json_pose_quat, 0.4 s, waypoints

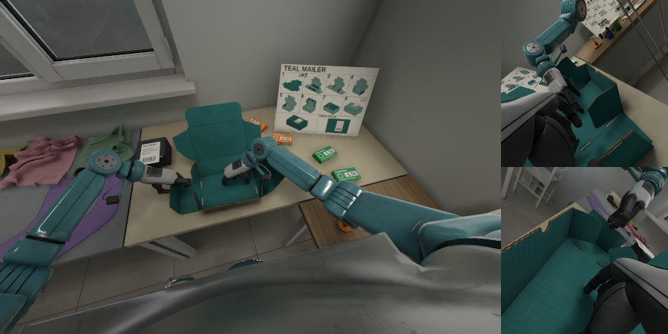R 459 -29 16, 1 1 -100, 14 99 1, 53, tips 16 -1 124, 15 90 126, 6 44 72. L 443 179 74, 1 -13 -99, 0 99 -13, 33, tips 16 -13 109, 16 -80 110, 6 -44 74. Base. Head -13 56. Camera 119 -16 617, 55 -12 -82, -22 -98 0
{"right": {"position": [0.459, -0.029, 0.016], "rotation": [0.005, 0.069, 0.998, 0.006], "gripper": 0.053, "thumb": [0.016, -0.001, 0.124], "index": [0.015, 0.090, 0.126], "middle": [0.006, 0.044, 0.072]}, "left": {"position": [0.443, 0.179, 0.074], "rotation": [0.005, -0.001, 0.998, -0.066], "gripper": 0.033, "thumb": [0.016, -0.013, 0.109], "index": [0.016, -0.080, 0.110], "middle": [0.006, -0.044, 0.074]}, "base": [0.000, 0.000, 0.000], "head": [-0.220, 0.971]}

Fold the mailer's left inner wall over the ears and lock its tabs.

{"right": {"position": [0.457, -0.032, 0.000], "rotation": [0.000, 0.069, 0.998, -0.001], "gripper": 0.038, "thumb": [0.015, 0.006, 0.125], "index": [0.015, 0.087, 0.126], "middle": [0.006, 0.044, 0.067]}, "left": {"position": [0.440, 0.194, 0.070], "rotation": [0.004, -0.031, 0.995, -0.093], "gripper": 0.036, "thumb": [0.015, -0.010, 0.112]}}
